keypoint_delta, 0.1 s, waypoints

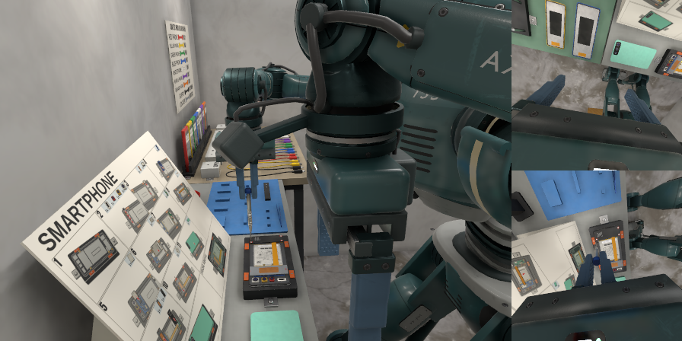R -29 284 640, 0 100 -1, 100 0 2, 13. L 65 198 247, 0 100 0, -1 0 100, 110. Base. Camera 1248, -2 35 94, 100 5 0

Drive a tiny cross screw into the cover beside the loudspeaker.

R501504500518500515483500487 L499499501 B500500500
